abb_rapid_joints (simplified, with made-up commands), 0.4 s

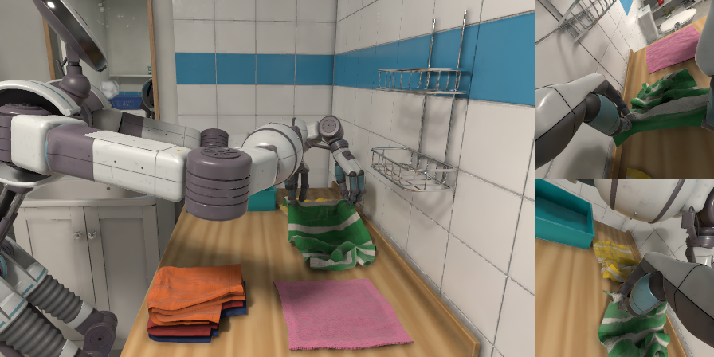R joints 111 38 -85 101 -108 52 -162, 774 13 147, 4 4 -100, 65 76 5, 1, tips 21 42 154, 33 62 155, 6 66 155. L joints 100 13 -51 52 80 -73 -47, 952 -18 146, 6 -4 -100, -28 96 -6, 3, tips 21 -46 154, 29 -72 153, 6 -66 156. Torso joints 412. Base. Camera 414 -1132 543, 22 94 -26, 97 -22 1
T_ROB_R: MoveAbsJ [110.9,37.6,-85.0,101.1,-108.1,52.5,-162.3], v10, fine, tool0;
T_ROB_R: g_MoveTo 1.4;
T_ROB_R: Set_thumb [21.0,42.1,153.9];
T_ROB_R: Set_index [32.9,62.1,154.8];
T_ROB_R: Set_middle [6.3,65.6,155.3];
T_ROB_L: MoveAbsJ [100.1,12.6,-50.6,52.2,80.1,-73.3,-47.2], v10, fine, tool0;
T_ROB_L: g_MoveTo 2.7;
T_ROB_L: Set_thumb [21.1,-45.9,153.6];
T_ROB_L: Set_index [29.3,-71.7,153.0];
T_ROB_L: Set_middle [6.4,-66.3,155.6];
Set_torso [412.3];
Set_base [0.0,0.0,0.0];

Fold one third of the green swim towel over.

T_ROB_R: MoveAbsJ [111.8,39.3,-84.1,103.8,-107.3,53.5,-161.4], v80, fine, tool0;
T_ROB_R: g_MoveTo 0.0;
T_ROB_R: Set_thumb [24.7,72.2,142.3];
T_ROB_R: Set_index [28.3,43.7,146.3];
T_ROB_R: Set_middle [6.9,55.3,149.8];
T_ROB_L: MoveAbsJ [100.0,13.9,-50.1,56.3,80.0,-74.4,-44.1], v60, fine, tool0;
T_ROB_L: g_MoveTo 0.0;
T_ROB_L: Set_thumb [24.5,-73.3,142.9];
T_ROB_L: Set_index [28.9,-60.4,149.4];
T_ROB_L: Set_middle [6.9,-54.6,149.9];
Set_base [-0.2,0.0,0.0];
